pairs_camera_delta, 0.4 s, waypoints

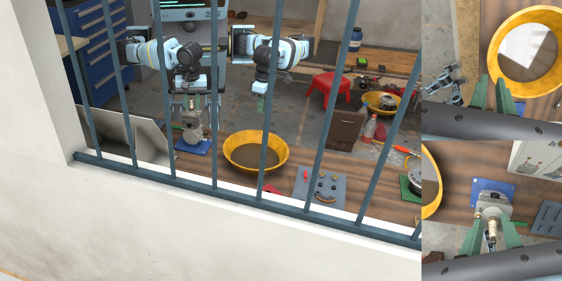R -71 -128 1276, 0 79 61, -100 4 -5, 31. L 193 -123 1293, 1 81 59, -49 52 -70, 16. Base. Camera 846, -1 -80 -60

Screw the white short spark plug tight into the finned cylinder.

R: position x=-1 y=+0 z=+0 rotation rx=+0.1 ry=+29.9 rz=+23.1 grip=-31 | L: position x=+0 y=+0 z=+0 | base forward=+0 left=+0 turn_left=+0.0
